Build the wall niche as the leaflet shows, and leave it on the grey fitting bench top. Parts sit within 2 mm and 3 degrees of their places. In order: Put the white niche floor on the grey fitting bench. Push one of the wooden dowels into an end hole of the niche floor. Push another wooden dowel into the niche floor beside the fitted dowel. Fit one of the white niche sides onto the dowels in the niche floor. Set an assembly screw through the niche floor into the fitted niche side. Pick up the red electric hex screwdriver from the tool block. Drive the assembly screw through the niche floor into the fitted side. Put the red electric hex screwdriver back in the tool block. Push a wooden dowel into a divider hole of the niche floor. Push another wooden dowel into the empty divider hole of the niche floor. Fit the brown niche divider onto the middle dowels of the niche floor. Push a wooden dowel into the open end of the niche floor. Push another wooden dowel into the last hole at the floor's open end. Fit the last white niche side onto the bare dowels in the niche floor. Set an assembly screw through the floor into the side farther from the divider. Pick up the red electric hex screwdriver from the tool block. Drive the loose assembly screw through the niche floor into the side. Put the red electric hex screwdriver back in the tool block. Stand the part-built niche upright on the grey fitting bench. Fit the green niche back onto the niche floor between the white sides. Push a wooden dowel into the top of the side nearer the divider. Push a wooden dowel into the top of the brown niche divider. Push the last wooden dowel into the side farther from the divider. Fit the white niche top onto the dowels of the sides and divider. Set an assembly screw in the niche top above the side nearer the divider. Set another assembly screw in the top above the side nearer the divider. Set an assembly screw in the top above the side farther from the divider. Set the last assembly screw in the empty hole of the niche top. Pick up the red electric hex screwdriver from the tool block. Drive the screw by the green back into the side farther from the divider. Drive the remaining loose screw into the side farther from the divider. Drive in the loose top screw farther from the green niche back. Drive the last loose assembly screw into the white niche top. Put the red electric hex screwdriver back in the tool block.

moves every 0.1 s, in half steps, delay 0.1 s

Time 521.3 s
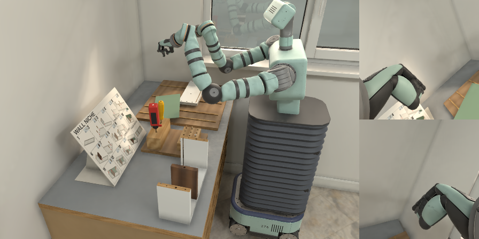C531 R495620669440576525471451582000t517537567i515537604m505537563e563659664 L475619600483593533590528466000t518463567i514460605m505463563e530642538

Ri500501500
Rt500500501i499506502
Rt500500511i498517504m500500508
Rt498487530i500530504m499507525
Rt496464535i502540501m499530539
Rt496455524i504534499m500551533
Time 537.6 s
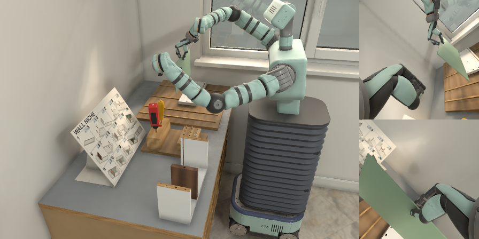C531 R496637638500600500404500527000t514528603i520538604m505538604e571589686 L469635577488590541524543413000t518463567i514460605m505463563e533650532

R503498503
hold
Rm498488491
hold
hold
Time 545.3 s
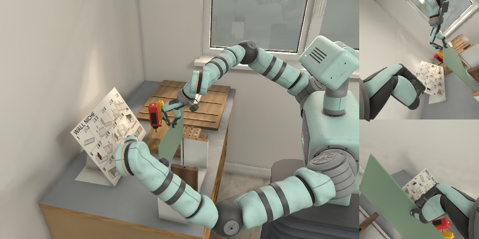C531 R485643477498600504402497522000t514528603i519538604m505537604e560592527 L460635422488591541524542413000t518463567i514460605m505463563e525650377

R502498501
R502498501
hold
R504498501498498499500
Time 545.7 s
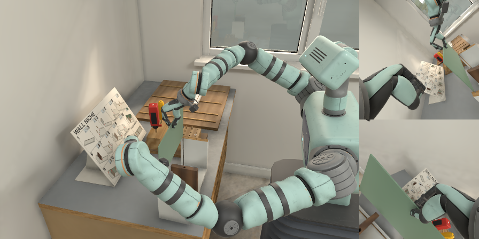C531 R485643477498600504402497522000t514528603i519538604m505537604e560592526 L460635422488591541524542413000t518463567i514460605m505463563e525650377

hold
R504498501500500500500
R502500501
R502500501
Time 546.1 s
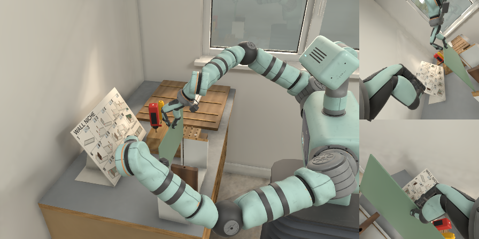C531 R485644477498600504402497521000t514528603i519538604m505537604e560593527 L460635422488591541524542413000t518463567i514460605m505463563e525650377

R504500501
R504500501
R504500501
hold
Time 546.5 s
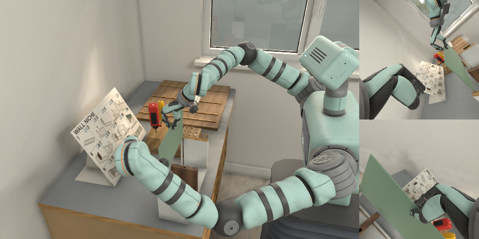C531 R485644477498600504402497521000t514528603i519538604m505537604e559593527 L460635422488591541524542413000t518463567i514460605m505463563e525650377

hold
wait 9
R501498502
hold
R504498501
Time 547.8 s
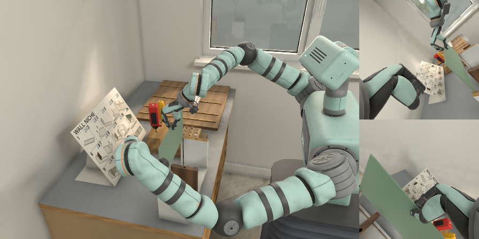C531 R485645477498600504402497521000t514528603i519538604m505537604e559593526 L460635422488591541524542413000t518463567i514460605m505463563e525650377

hold
hold
hold
R503498503
R503498503498502499500
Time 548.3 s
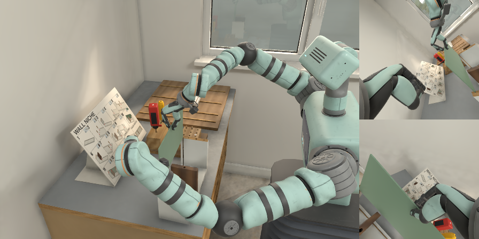C531 R485645477498600504402497521000t514528603i519538604m505537604e559593526 L460635422488591541524542413000t518463567i514460605m505463563e525650377

hold
R504498501500500500500
hold
R503498503
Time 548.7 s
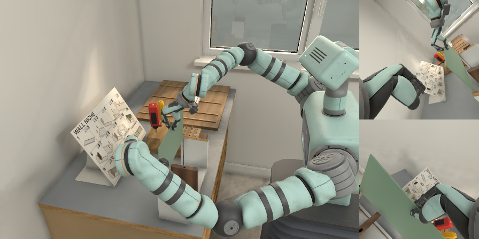C531 R485645477498600503402498522000t514528603i519538604m505537604e559594527 L460635422488591541524542413000t518463567i514460605m505463563e525650377

R503498503
hold
R504498501
hold
R503498503
R503498503
R503498503498500499500
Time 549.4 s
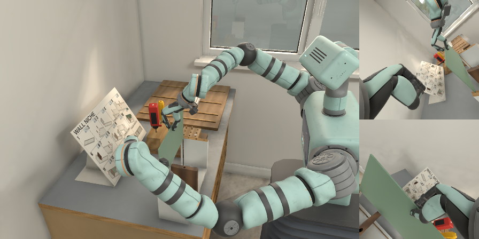C531 R485646477498600503402498522000t514528603i519538604m505537604e559594527 L460635422488591541524542413000t518463567i514460605m505463563e525650377

R503498503
R503498503
R504498501
R504498501
Rt501521492i495486492
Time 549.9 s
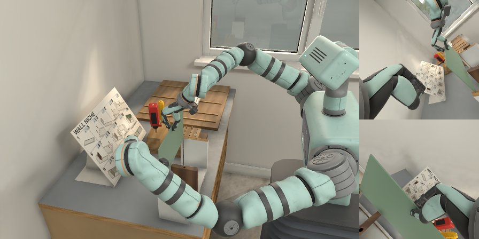C531 R485647477499600502402498522000t514528603i519538604m505537604e559594527 L460635422488591541524542413000t518463567i514460605m505463563e525650377

hold
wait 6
R503500503
R503506503499500502500
R503508503
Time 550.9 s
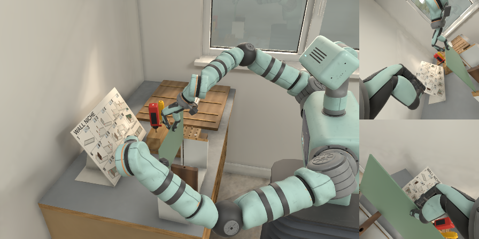C531 R485647477499600502402498522000t513527604i519537604m505537603e559594527 L460635422488591541524542413000t518463567i514460605m505463563e525650377

R505510503
R505514503498500499500
R503518503
R503522503
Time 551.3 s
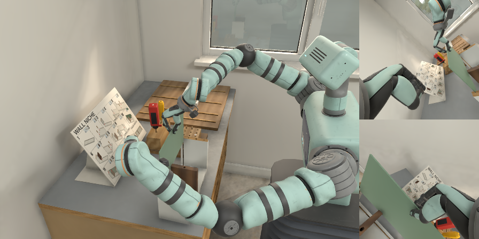C531 R485650477498600502402498522000t513527604i519537604m505537603e559596528 L460635422488591541524542413000t518463567i514460605m505463563e525650377

R504526501
R504530501
R502534501
R502538501
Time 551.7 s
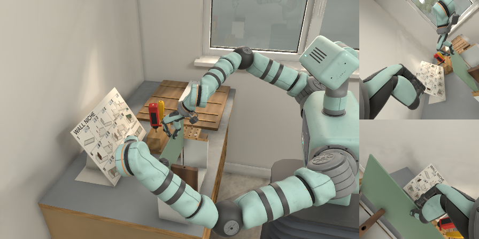C531 R485657478498600502402498522000t513527604i519537604m505537603e557599529 L460635422488591541524542413000t518463567i514460605m505463563e525650377

R504542501
R503542503
R503542503
R504542501499500502500
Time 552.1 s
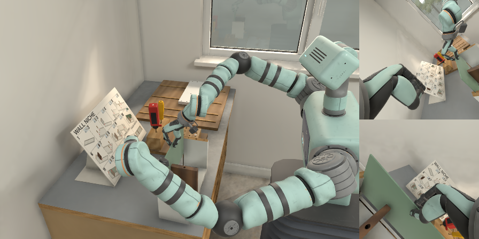C531 R485667478498600502402498522000t513527604i519537604m505537603e555604529 L460635422488591541524542413000t518463567i514460605m505463563e525650377

R504542501
R504538501
R503532503e493518494
R503520503
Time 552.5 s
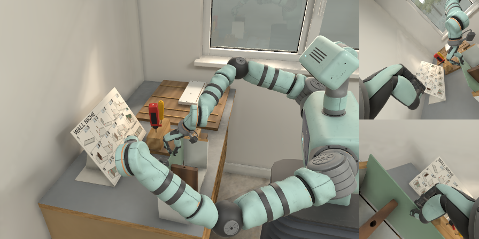C531 R485677477498600502402497522000t513527604i519537604m505537603e553609528 L460635422488591541524542413000t518463567i514460605m505463563e525650377

R504512501
R504508501
R502506501
R502506501
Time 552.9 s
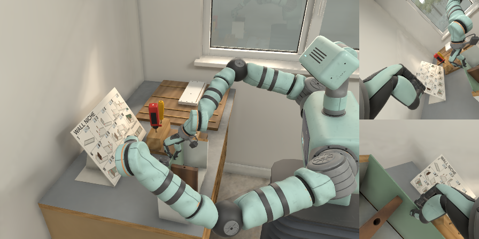C531 R485681478498600502402497522000t513527604i519537604m505537603e553611528 L460635422488591541524542413000t518463567i514460605m505463563e525650377

R504506501
R504506501
R503506503
hold
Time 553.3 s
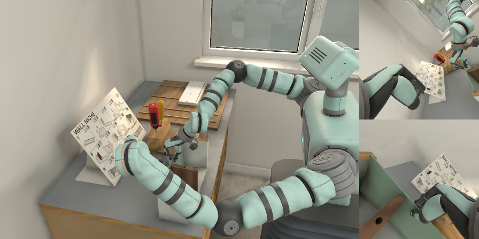C531 R485683477498600502402497522000t513527604i519537604m505537603e552612527 L460635422488591541524542413000t518463567i514460605m505463563e525650377

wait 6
Rt500512497i498493497m499494497
Rt500499500i500499500m500499500
Ri499501500m500501500
Rt500499499i498501500m500502499
Rt500499499i500503500m500502499
